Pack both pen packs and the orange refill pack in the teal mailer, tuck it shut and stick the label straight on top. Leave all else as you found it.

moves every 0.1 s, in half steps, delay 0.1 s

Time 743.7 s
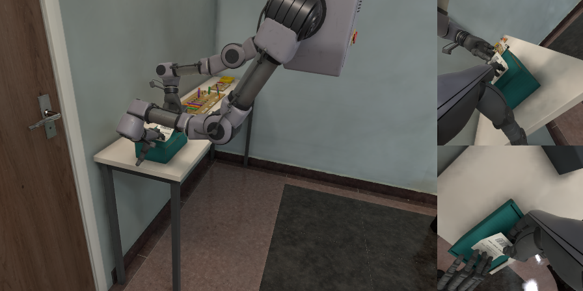C527 R451631551500546411511588546013t515534625i522561625m505562625r488541559l473538553e518556551 L439647511494597523467520408096t515537607i529366603m505366605r481367602l455375582e505587452

R501500502508500498500i500504500m500507499r500499506l500499505 L507508494481500464500i499506505
R501498502511500495500i500502500r500499505l500499504 L507508494479500462500
R501498502515500494500m500497500 L507506494479500464500
R501496504519500495500m500496501 L509506493482500466500
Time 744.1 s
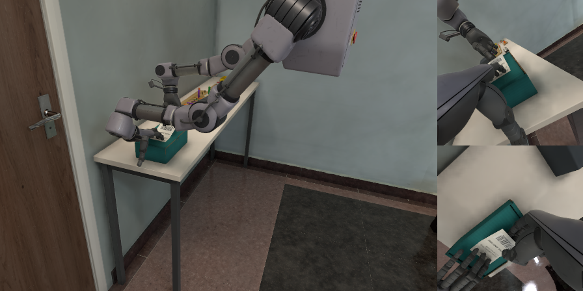C527 R451631551501552415514584552022t515530625i522566626m505568625r489540565l473537559e518556548 L441646510519597515471520406096t515537607i529371607m505365604r481366601l455375582e493579457

R504498505519500495500m500495501 L509506493484500471500i500501500m500509505
R503498503515500496500i500499500 L509506495486500481500i500497497
R504498505511500495500i500497500m500498499 Li500496496m500509505
R504500507m500498499 Lr500504503
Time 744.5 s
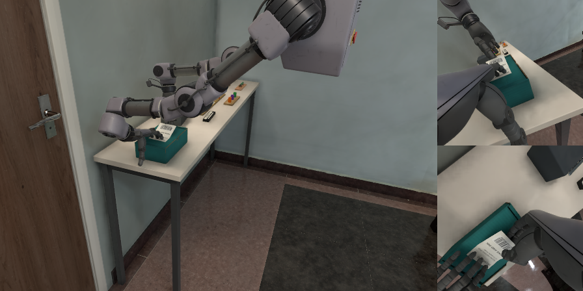C527 R451631552503561421517577561019t515530625i522565626m505563626r489540566l473537559e519558545 L442645510533594511474520406096t515537607i529370606m505367605r481364599l455375582e485571460

R504500507502500499500m500499499 Li500498499m500508505
L505510496r501505504
Lr501505504
Rm500500499 Lr501506505
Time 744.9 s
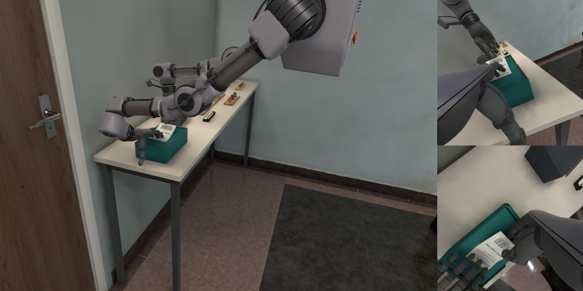C527 R451631553503562422517577562018t515530625i522563626m505563626r489540566l473537559e519558545 L442645510533594511474520406096t515537607i529368604m505367605r481365600l455375582e485571461

hold
Lr501506505
R502500501m500501500 Lr501506505
Lr501507505
